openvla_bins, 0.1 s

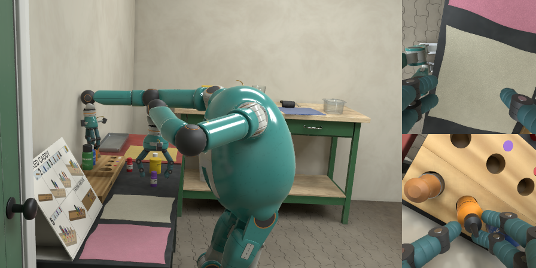R -522 59 2161, 4 99 16, 61 10 -79, 16, tips 0 -17 144, 12 22 146, -12 10 145. L -168 142 1625, -6 97 22, -98 -1 -22, 69, tips 0 44 145, 12 -42 146, -12 -42 146. Base. Camera 1461, 5 -97 -22

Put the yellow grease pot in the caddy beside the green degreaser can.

129 125 127 128 128 128 54 128 124 128 128 131 128 128 130 128 128 128 128 128 128 128 141 128 128 128 128 128 128 128 128 128 128 128 128
